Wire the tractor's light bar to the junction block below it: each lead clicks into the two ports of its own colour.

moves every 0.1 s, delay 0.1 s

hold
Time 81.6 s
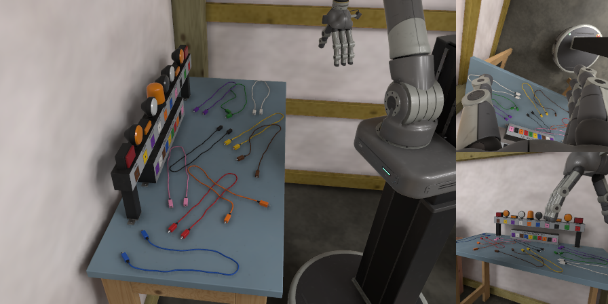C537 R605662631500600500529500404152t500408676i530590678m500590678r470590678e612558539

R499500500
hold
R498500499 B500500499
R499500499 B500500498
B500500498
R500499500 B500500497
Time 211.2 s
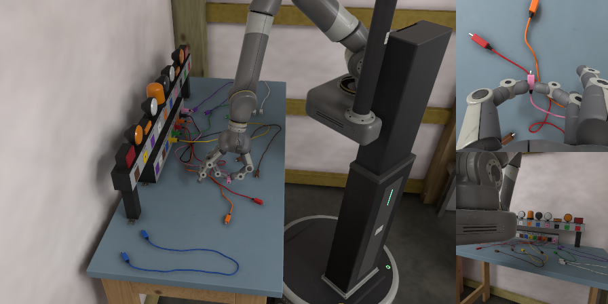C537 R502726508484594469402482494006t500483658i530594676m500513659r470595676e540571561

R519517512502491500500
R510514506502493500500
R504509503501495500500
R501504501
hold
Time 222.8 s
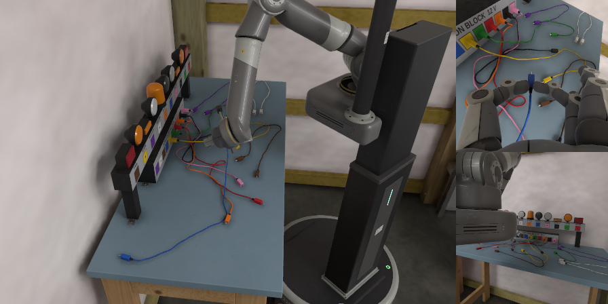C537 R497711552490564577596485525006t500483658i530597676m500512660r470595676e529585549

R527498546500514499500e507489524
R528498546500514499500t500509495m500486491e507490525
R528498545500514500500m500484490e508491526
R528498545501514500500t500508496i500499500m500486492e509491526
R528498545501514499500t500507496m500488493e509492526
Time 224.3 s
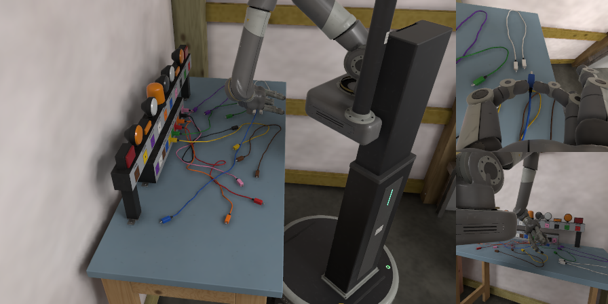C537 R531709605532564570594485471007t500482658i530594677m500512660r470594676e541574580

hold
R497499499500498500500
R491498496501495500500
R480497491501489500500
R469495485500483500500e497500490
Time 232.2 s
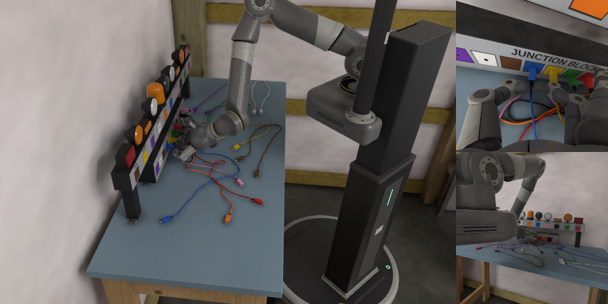C537 R449725552420557521512480597005t500484658i530616664m500513661r470617663e525601581

R489498504i500492505r500492506
R491499504i500492505r500492505
Ri500492505r500492505
Ri500492505r500492505
Ri500492505r500492505
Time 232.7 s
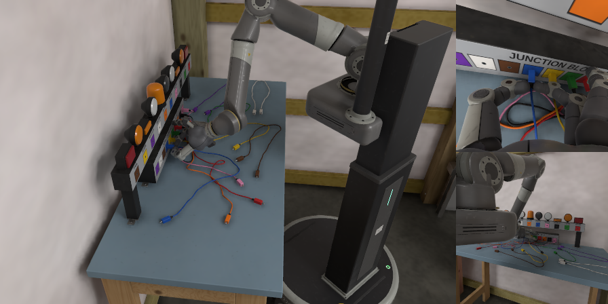C537 R447725552421557522512480597005t500484658i530607670m500513661r470606671e525601581

hold
Ri500492505r500496502
hold
hold
R491499503r500497501
R489498504
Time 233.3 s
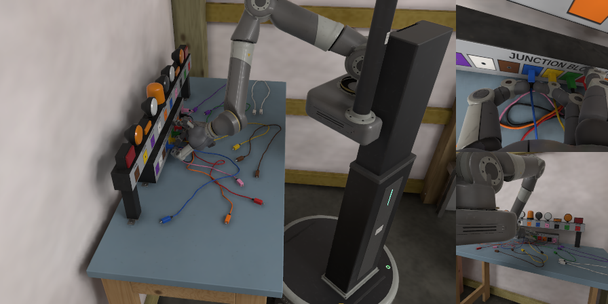C537 R447725552420556522513480597006t500484658i530606671m500512661r470601674e525601580

R488498504
R487497504r500496502
hold
hold
hold
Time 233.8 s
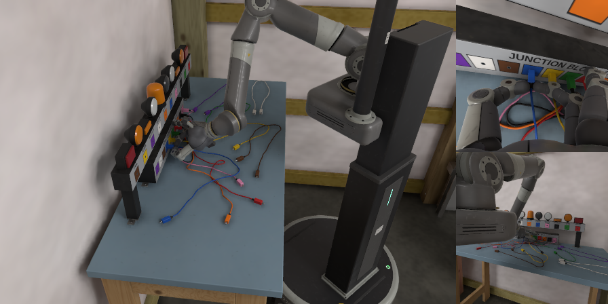C537 R447725552421557523513479597006t500483658i530606671m500512660r470598675e525601580

R485497504500499501500
R484497504
R483496505
R482496505
hold
hold
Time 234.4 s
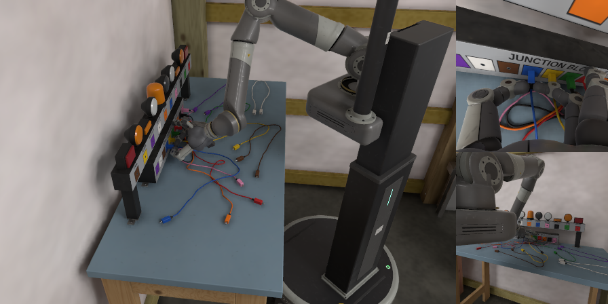C537 R447725552421556523514479597006t500483658i530606671m500512660r470598675e525601580

R492498503t500513493i500496502m500480488r500500499
R500499501t500506496i500505497m500491494r500511493
R501500500t500497500i500514490m500504499r500523485
R501499500t500494501i500514490m500508500
R504496500t500493501i500515488m500510501r500517488
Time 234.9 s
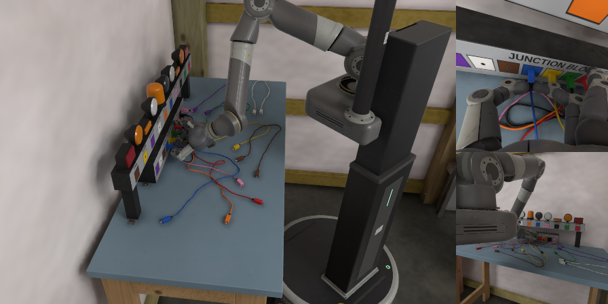C537 R447725552420556522513480597009t500481658i530615665m500514659r470615664e525601581

R509492499500499499500t500494501i500510492m500507501r500510492
R517486498500496499500t500498499r500509493
R524481498499492499500r500507495e516477514
R532484499498486498500r500502499e522477525
R539492500498481497500r500499501
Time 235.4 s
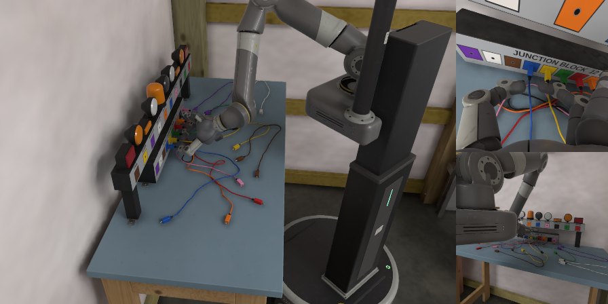C537 R458718551419558511500481598021t500477657i530625657m500521660r470626655e532591587

R547499501499478498500t500500501
R552503501499477498500
R554506501499477498500
R554507502499477498500
R554508500499477498500
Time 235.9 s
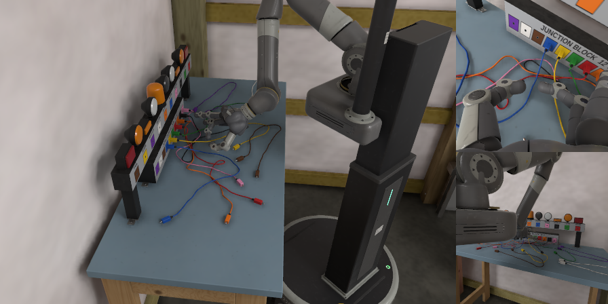C537 R486719551424561477459482589021t500477658i530625657m500521660r470625657e546587606

R553509499499478498500
R551510499499480498500e519502521
R547510498500483498500e515502516
R536508497500487498500e511503512
R523505498499491499500
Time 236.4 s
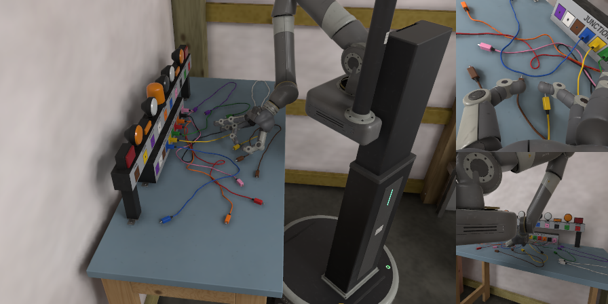C537 R512724550437563454431483571021t500477658i530625657m500521660r470625657e556588617

R511503499
R503502500500499499500
hold
hold
R497504497500497500500t500499500
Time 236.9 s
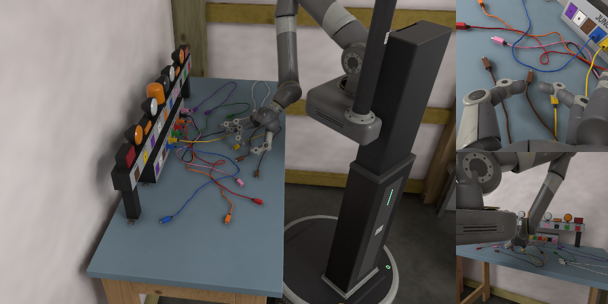C537 R515725550440563451429484568021t500477658i530625657m500521660r470625657e557589618

R494509495500493500500
R492513494500492499500
R492515495500493499500
R495513496500496500500
R498508498
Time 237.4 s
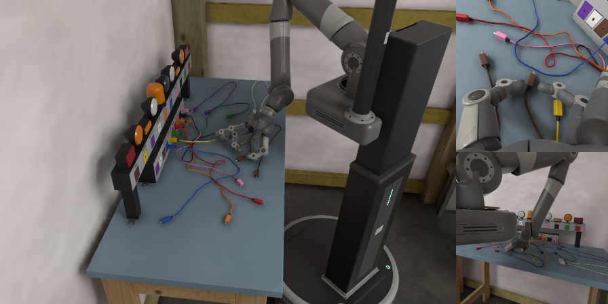C537 R511731547446563444421485559022t500476658i530625657m500521660r470625657e552595618

R500504499
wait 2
Rt500504500m500496500
Rt500505500m500495500
Rt500505500m500495500
Rt500504500m500495500
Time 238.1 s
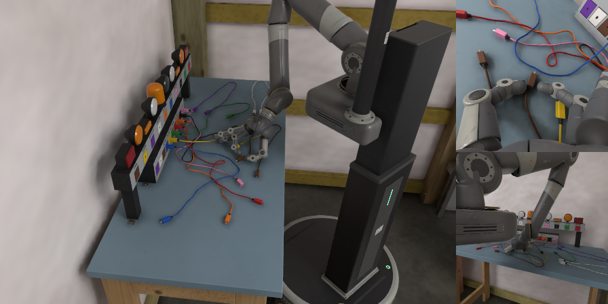C537 R512732547446563445421485559015t500479658i530625657m500518660r470625657e551596619

Rt500503500m500495500
Rt500503500m500495500
Rt500504500m500495500
Rt500501499i500499501m500497498r500499501
Rt500504496i500496504m500491494r500496503
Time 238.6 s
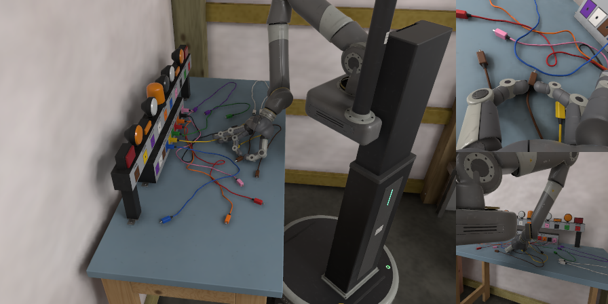C537 R512732547446563445421485559008t500482659i530625657m500514661r470625657e551596619

Rt500508494i500493506m500486490r500492507
Ri500492507m500486491r500492506
Rt500510495i500492506m500485492r500492506
R500499500i500492506m500486493r500492506
R501496500i500492506r500492506
